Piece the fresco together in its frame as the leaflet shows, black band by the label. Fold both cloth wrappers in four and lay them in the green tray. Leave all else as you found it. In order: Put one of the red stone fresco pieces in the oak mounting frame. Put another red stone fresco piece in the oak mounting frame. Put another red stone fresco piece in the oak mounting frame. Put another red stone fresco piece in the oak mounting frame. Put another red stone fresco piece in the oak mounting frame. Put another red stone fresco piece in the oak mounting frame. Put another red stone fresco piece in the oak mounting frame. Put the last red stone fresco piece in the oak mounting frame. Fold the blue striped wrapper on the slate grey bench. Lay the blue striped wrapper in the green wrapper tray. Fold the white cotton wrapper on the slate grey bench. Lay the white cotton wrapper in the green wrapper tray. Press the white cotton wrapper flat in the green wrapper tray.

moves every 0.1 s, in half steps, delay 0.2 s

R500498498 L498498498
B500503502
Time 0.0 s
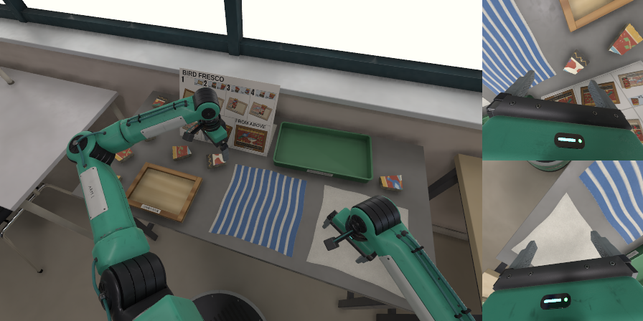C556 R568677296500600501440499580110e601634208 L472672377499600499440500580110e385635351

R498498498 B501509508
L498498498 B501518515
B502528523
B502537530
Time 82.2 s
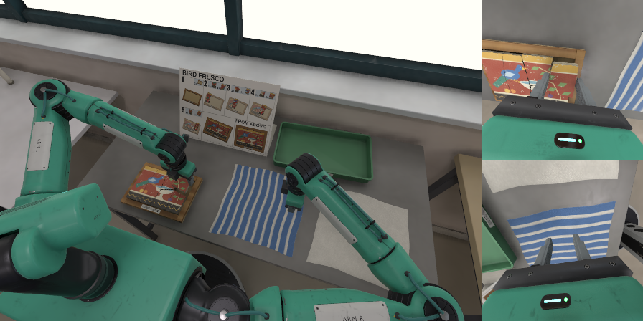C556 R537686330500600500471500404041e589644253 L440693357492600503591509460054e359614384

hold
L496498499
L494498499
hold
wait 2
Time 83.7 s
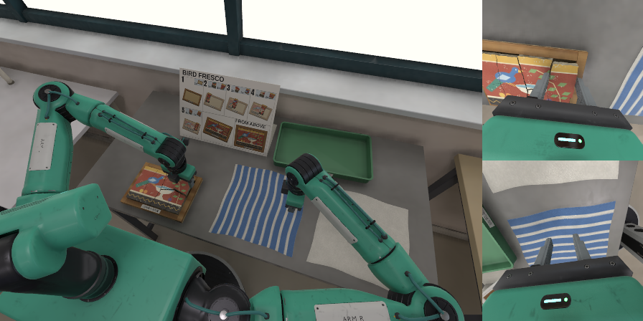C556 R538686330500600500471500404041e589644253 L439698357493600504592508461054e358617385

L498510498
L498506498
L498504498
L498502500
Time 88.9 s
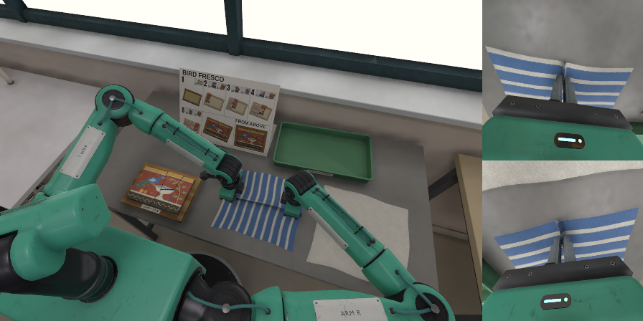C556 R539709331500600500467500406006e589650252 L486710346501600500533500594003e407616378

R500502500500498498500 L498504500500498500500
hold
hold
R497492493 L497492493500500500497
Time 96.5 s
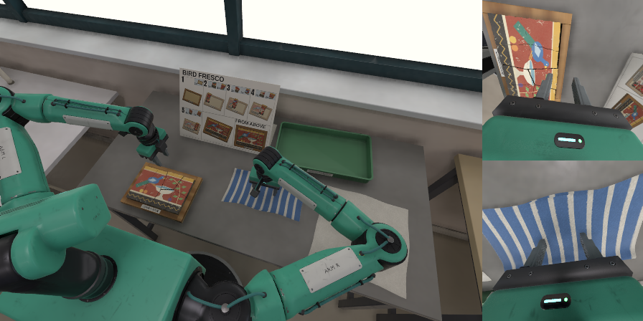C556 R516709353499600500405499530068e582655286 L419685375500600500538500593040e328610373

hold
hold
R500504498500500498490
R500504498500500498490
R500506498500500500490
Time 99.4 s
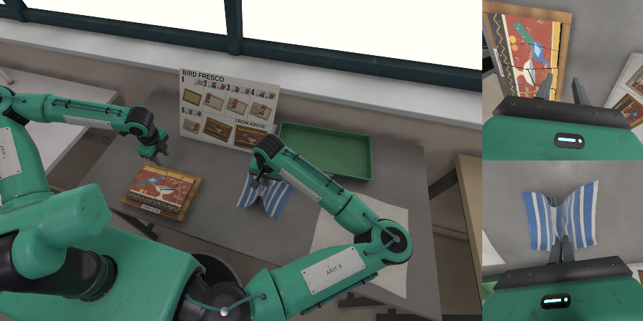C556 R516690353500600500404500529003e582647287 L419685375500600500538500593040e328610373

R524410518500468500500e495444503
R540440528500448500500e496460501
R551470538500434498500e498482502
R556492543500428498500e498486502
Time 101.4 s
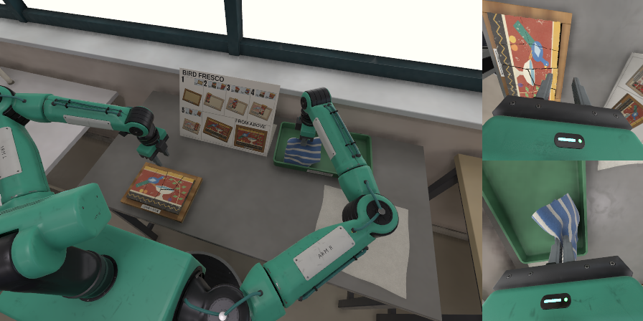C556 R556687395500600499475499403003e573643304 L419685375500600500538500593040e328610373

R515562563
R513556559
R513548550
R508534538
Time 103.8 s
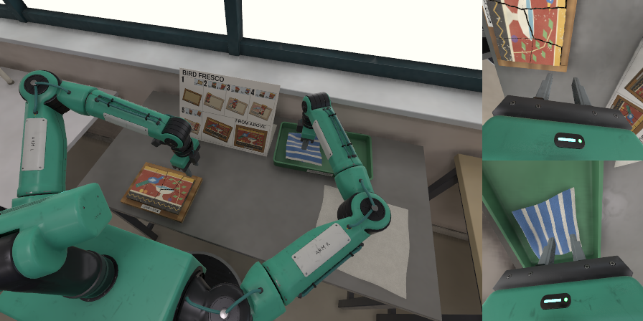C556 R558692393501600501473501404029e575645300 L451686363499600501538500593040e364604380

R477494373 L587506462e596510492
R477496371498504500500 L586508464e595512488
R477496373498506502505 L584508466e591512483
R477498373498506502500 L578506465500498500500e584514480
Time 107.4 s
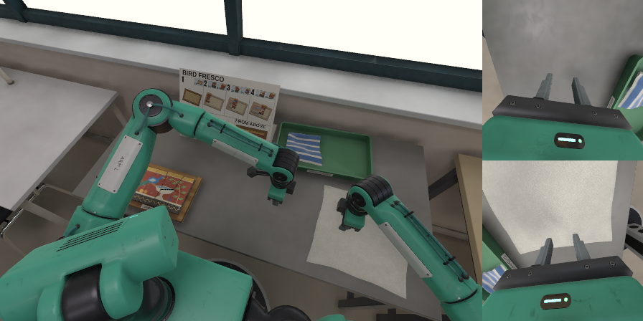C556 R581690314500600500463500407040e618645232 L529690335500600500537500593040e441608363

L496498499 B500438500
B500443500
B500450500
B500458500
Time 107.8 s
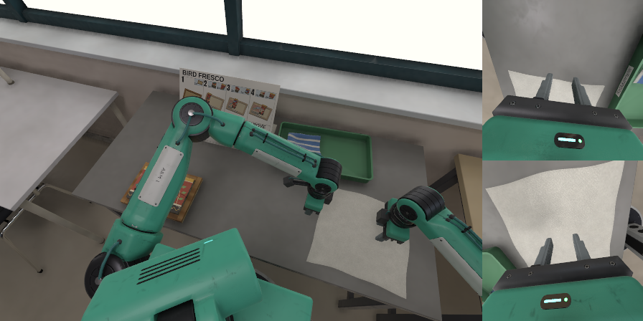C556 R607690306500600500463500407040e644645223 L555690326500600500537500593040e467608355

B500468500
B500478500
B500489500
hold
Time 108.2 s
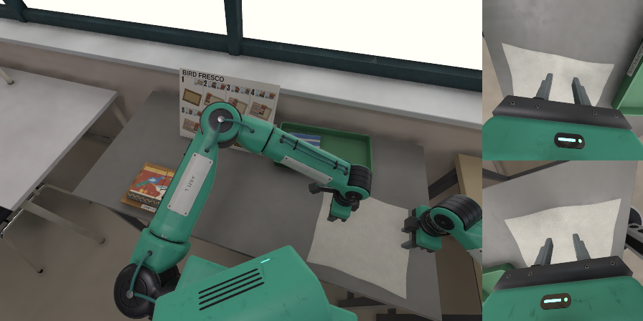C556 R623690301500600500463500407040e662645218 L571690321500600500537500593040e484608349

hold
hold
hold
R500508498 L501508496
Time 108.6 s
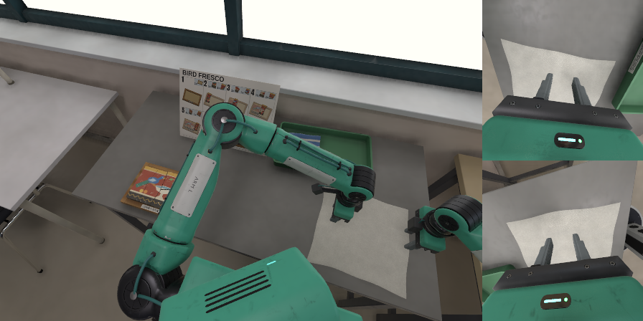C556 R624690301500600500463500407040e664645217 L572690321500600500537500593040e486608348

R500520498 L499522496
R500542498 L497544493
R502560498 L497562491
R502566498 L499568492e520532501
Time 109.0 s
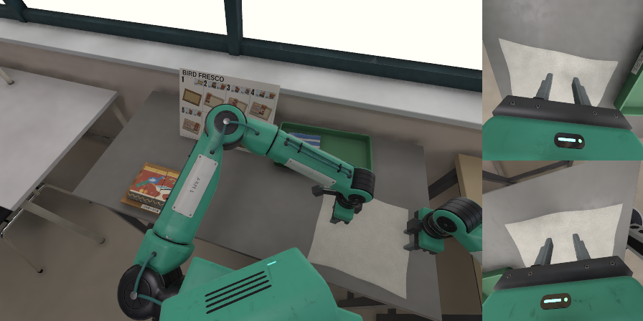C556 R624693300500600500463500407040e664645216 L572693320500600500537500593040e487610348

R502564498 L499566494
R500546498 L499546496
R498528498 L496528497
R496510499 L496512499
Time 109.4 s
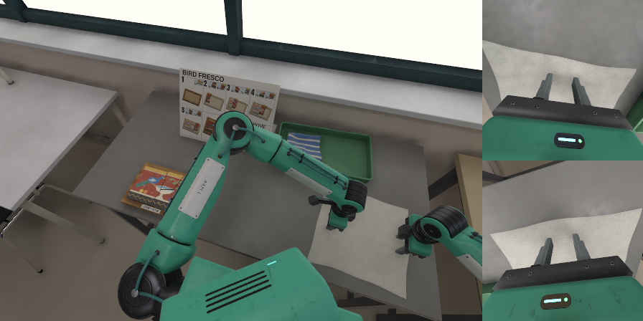C556 R625708300500600500463500407040e664648216 L572708319500600500537500593040e491618349

hold
R498502498
hold
hold
L498502498
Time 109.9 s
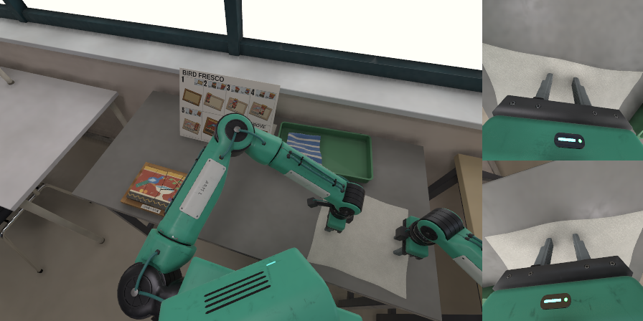C556 R625709300500600500463500407040e664648216 L572710319500600500537500593040e492619349

R498502498500500500490 L498504498500500500490
hold
R498504498500500500490 L498502500502498500490
R498504500498500500490
R498502500498500500490 L498504500500502500490
R498502500500500500490 L498504500500502500500
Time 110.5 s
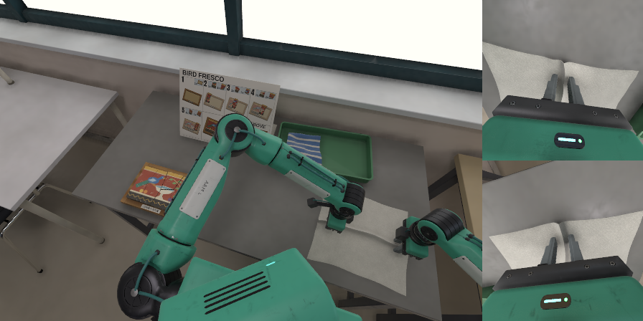C556 R625709300500600501463501407023e664648215 L572710319500600500537500593021e492619349

R498502498500500500493 L498504500500498500494
R498502498500500500494 L498502500500498500495
L498502500500502500495
L498502500500500500500
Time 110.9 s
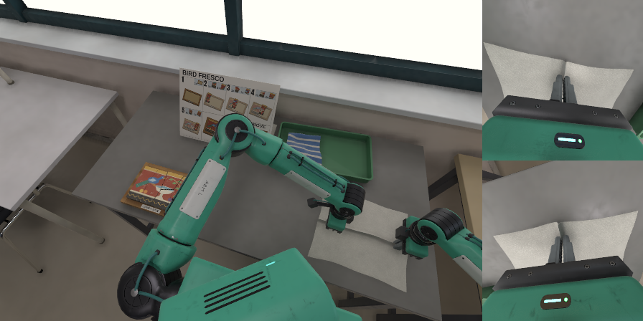C556 R625709300500600500463500407004e664648216 L572710319500600500537500593003e492619349

L498504500
hold
hold
R497492493500498500497 L495492493500500500506
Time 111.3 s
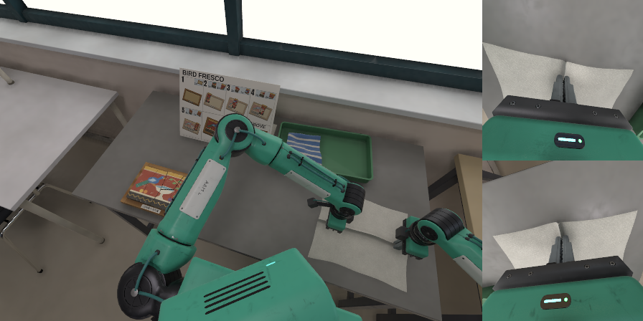C556 R625709300500600500463500407002e664648215 L572710319500600500537500593002e492619349

R494478487 L492478487
R489452476 L489452476
R485428467500500500506 L485430467e491458491
R482414459 L482414461e488446486
R482408457 L480408457e486446486
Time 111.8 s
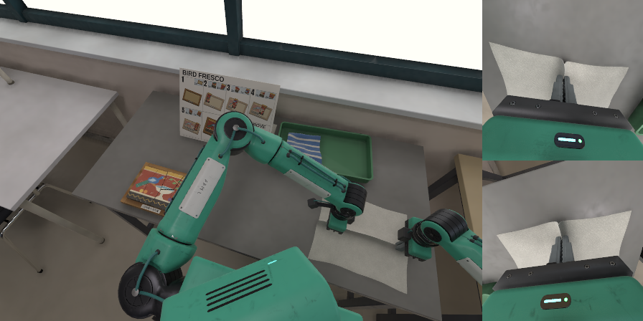C556 R624705298500600500464500407002e664647213 L572705316500600500536500593003e491616349

R482406457 L480406457e486450484
R484408461 L484408461e486452484
R492428487 L492426487
R505454519 L505454519
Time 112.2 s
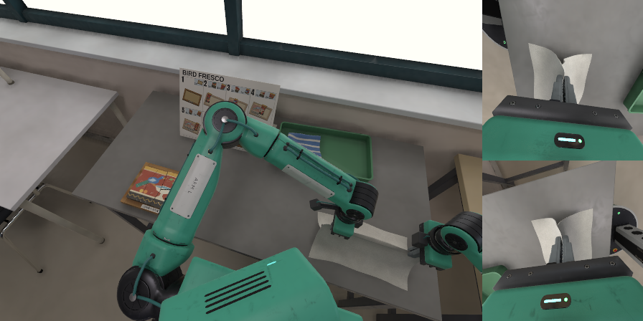C556 R620683288500600501464501407002e663643205 L568684307500600500536500593003e486601345

R517496549 L517498549
R523532564 L523534562
R525552564 L523554564e512540514
R523558562 L523560562e515540510
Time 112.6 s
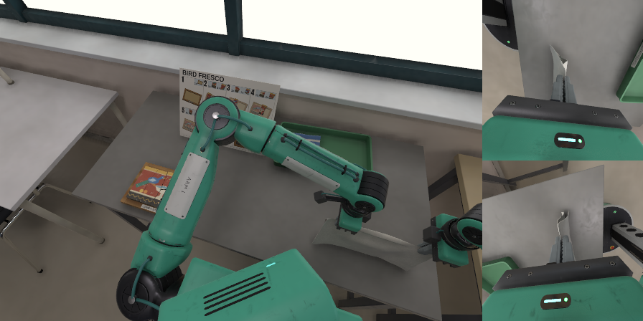C556 R622676292499600500464500407002e664643211 L569676311500600500537500593003e485601345

R521560560 L523560560
R523560562 L521560562
R523560562 L521560562
R521558560e498514550 L521558562
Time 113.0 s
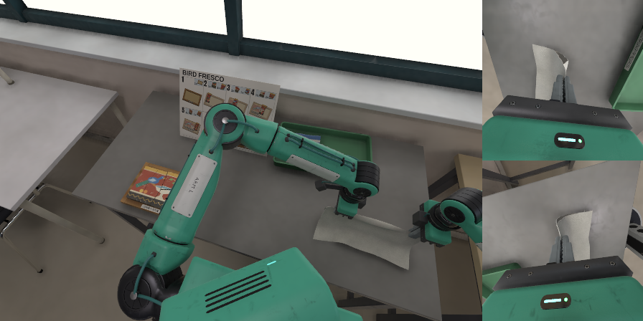C556 R627689305499600499464499407002e665646221 L574689324500600499537501593003e488610348

R521556560e499510548 L522554558
R522546556 L520546554
R516532543 L516532543
R508518527 L510518530e510516498
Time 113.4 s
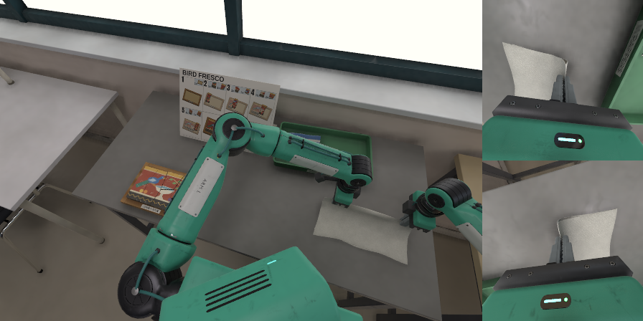C556 R632702319499600499464499407002e665649231 L579702338500600499537501593003e491621350

R502506512 L502506512
R500500502
hold
hold
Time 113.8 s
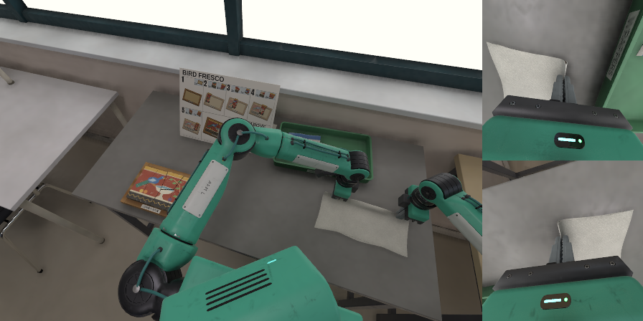C556 R635707326500600500464500407002e664650236 L582707344500600500537500593003e493625350

R498498500500500500520 L498500500500500500520
hold
L498498498
hold
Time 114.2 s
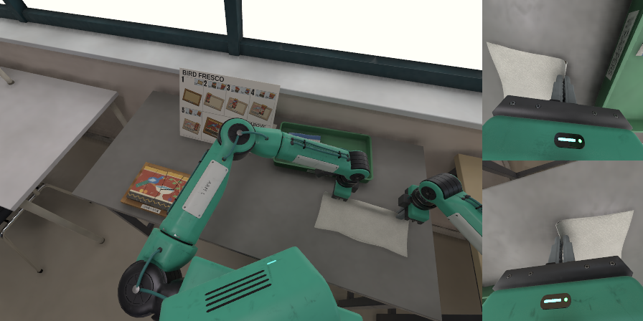C556 R635707325500600500464500407014e664650236 L582707345500600500537500593004e493625350

R498496500 L498494498
R498488500 L498484500
R496476497500502500500 L496470499
R494462497500504500500 L490446499
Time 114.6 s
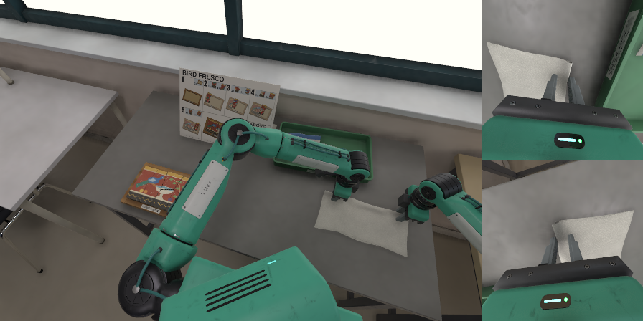C556 R635707326500600500464500407022e664650236 L582707344500600500537500593023e493625350

R492450499500508498505 L478426501500500500503
R484448500500520498500 L438434511e441454515
R472454496500536500510 L398456519500500500505e405456528
R458466496500556500500 L375472526e386468531
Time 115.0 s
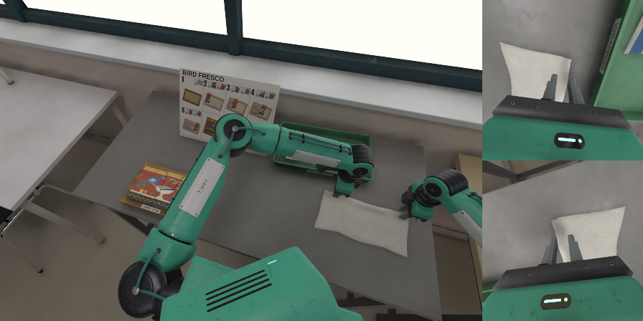C556 R634700326500600500461500408025e664649237 L580697345500600500537500593024e489620351

R448480496500570500510 L369478525500500500503e378478528
R444492496500578500500 L369484525e375484522
R444496494500582500508 L369486525500500502503e375486513
R444500494500582500500 L367486524e374490505
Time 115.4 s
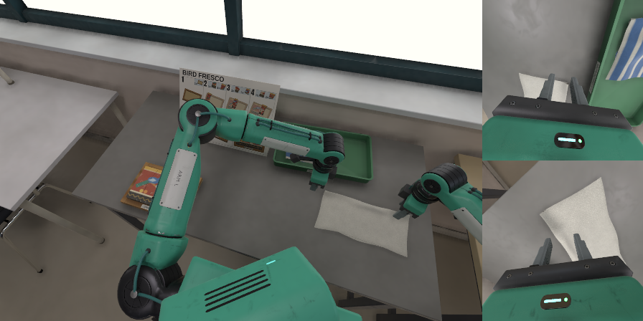C556 R626693325500600500430500429045e664647239 L556689349500600500537499593032e466611356

R444502494500582500507 L365488526500500502503e369496498
R444502496500576500500 L365490526e368506492
R450502497500570500506 L369492525e373506483
R458502496500560500500 L383494523
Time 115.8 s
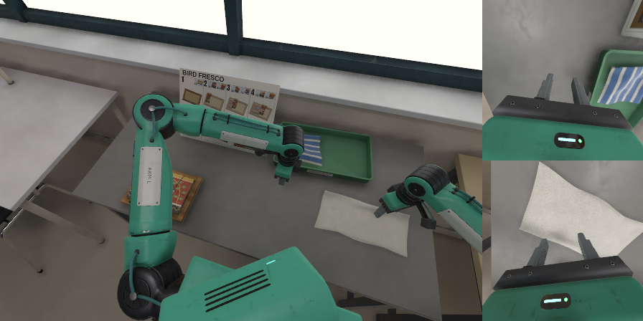C556 R615693324500600500402500481060e663647244 L529686354500600501537499593038e438608357

R466502495500548500500 L402494518500498500503
R476502496500534500500 L429496512
R484500498500522500500 L456498508500500502500
R492500499500512500500 L479498503
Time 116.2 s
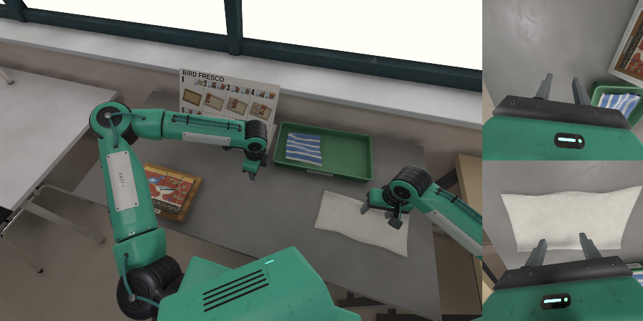C556 R606694323500600500403500525066e662648249 L505685359501600501536499593041e413610352

R498500498500504500503
hold
R498498498
hold
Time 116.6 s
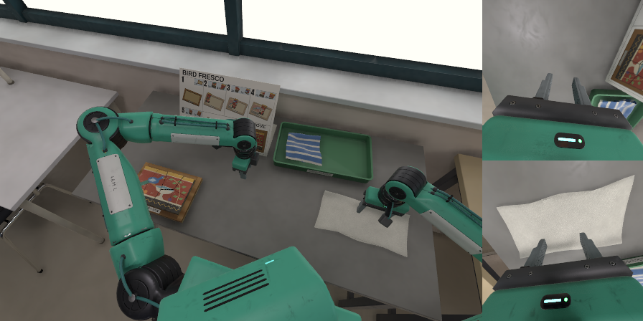C556 R603694323500600500407500536069e662648250 L499685360500600500536500593041e408612351

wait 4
R500498498 L500500498
hold
hold
hold
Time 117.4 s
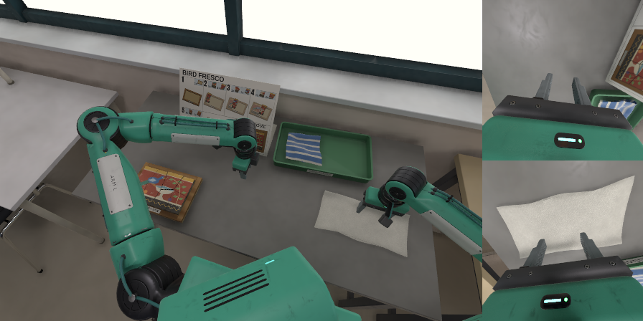C556 R603694323500600500407500535069e662648250 L499685360500600500536500593041e408612351

R498506500
R496518499
R494534501
R491546503502500500500
R493552505
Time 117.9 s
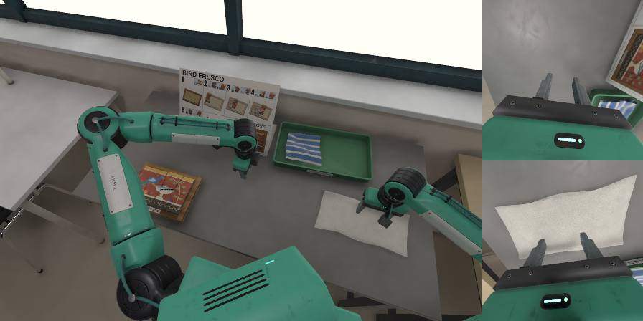C556 R603696323500600500407500536069e662649250 L499685360500600500536500593041e408612351

R494552501e497514506
R496538499
R498522500
hold
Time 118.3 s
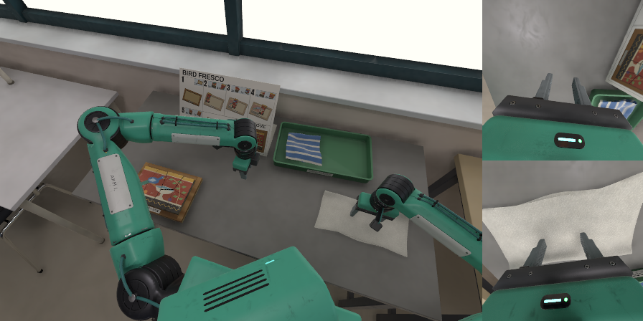C556 R602707324500600500407500536069e661653251 L499685360500600500536500593041e408612351

R500506498500500498497
hold
hold
R500506498498500500509
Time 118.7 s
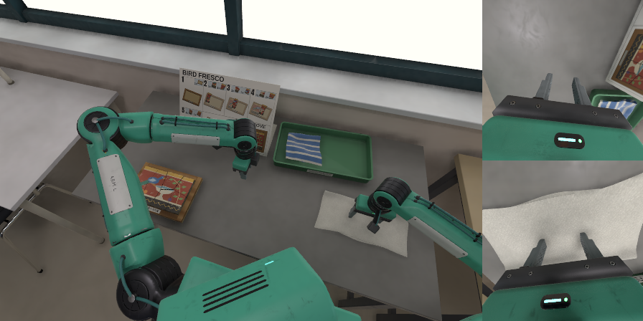C556 R602709324500600501407500535069e661653250 L499685360500600500536500593041e408612351

hold
hold
R500506498500500498490
hold
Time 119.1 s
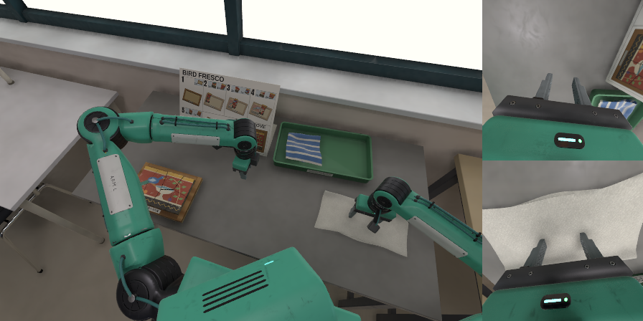C556 R602709324499600500406499535068e661653251 L499685360500600500536500593041e408612351

R500506498500500498509
hold
hold
hold
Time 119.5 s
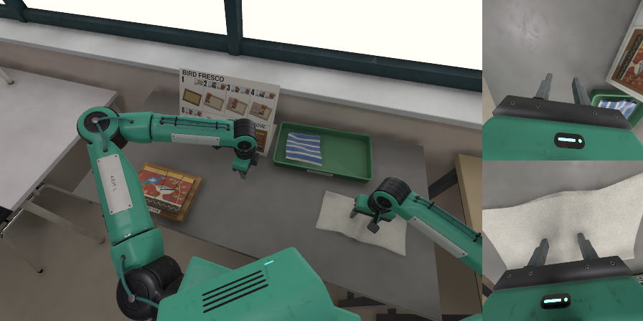C556 R602709324500600501406499535067e661653250 L499685360500600500536500593041e408612351

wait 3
R498506498498500500490
R498506498498500500490
R500506498498500498490
R500506498500500498490
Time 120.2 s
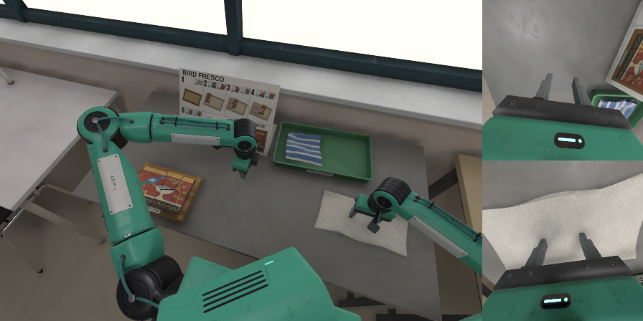C556 R602709324499600501406499535058e661654250 L499685360500600500536500593041e408612351

R500506498500502498490
R501506496500500500490
R501506496498498500490
R500506498498500498490
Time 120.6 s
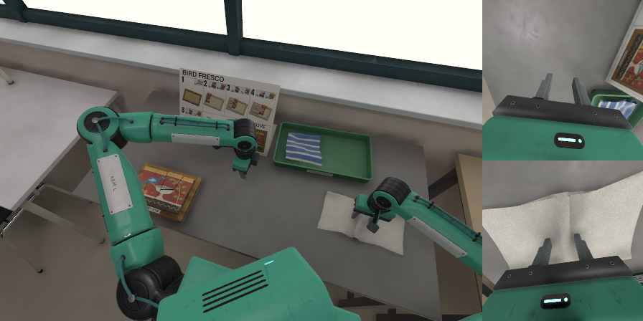C556 R602709324500600501407499536039e661654251 L499685360500600500536500593041e408612351

R500506498500502498490
R500506498500500500490
R500506498500498500490
R500506498498498498490
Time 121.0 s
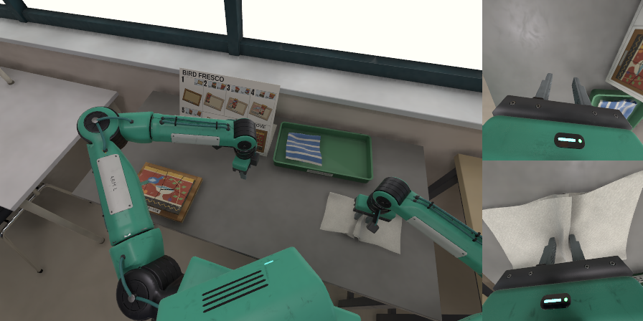C556 R602709324500600501407499536021e661654251 L499685360500600500536500593041e408612351

R500506498498500498491
R503506496500500500494
R503506496500500500495
hold
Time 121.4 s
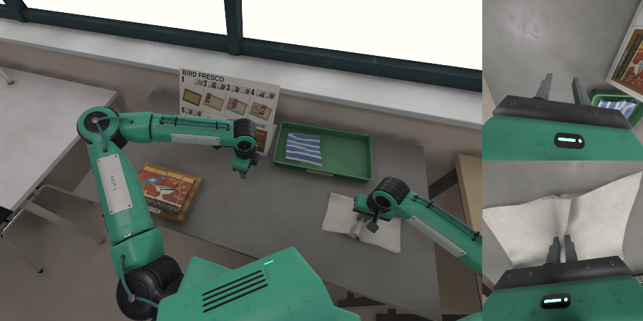C556 R602709324500600500406500535004e661654251 L499685360500600500536500593041e408612351

hold
R500496498
R500482498
R500458498500500500497
R498434498
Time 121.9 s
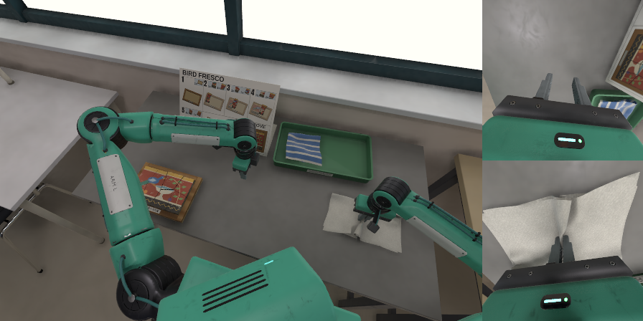C556 R602709324500600500406500535003e661654251 L499685360500600500536500593041e408612351

R498414498
R498400498500500498506
R498394498e498458514
R500396502e496458516
